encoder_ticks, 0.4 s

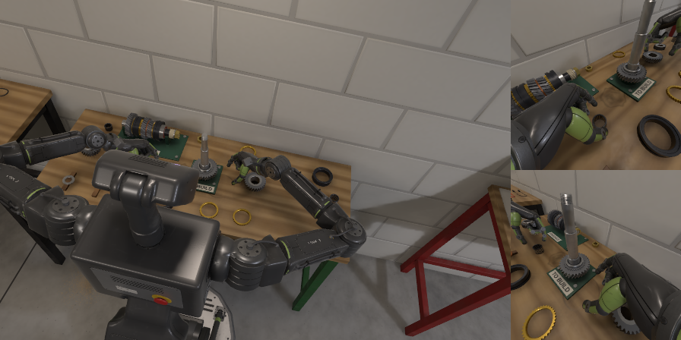R joints 67 57 -75 113 84 -42 34, 450 -97 874, -20 48 -86, 89 46 5, 40, tips 15 9 124, 15 86 126, 6 43 74, -10 40 66, -21 39 59. L joints 73 74 -89 114 100 -33 17, 425 203 841, -19 -48 -86, -93 37 -1, 31, tips 15 -15 124, 15 -79 126, 6 -44 74, -10 -40 66, -22 -39 60. Torso joints 341. Base. Camera -280 -214 1895, 60 3 -80, 20 -97 12
2807,2701,1199,3339,2998,1571,2436,40,15,9,124,15,86,126,6,43,74,-10,40,66,-21,39,59,2873,2894,1034,3346,3183,1673,2237,31,15,-15,124,15,-79,126,6,-44,74,-10,-40,66,-22,-39,60,341,0,0,2048

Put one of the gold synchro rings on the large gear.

2737,2885,1209,3483,3073,1615,2332,36,15,11,125,15,83,126,6,43,74,-10,40,66,-21,39,59,2873,2893,1034,3345,3183,1673,2237,31,15,-15,124,15,-79,125,6,-43,75,-10,-40,66,-21,-39,60,341,0,0,2048
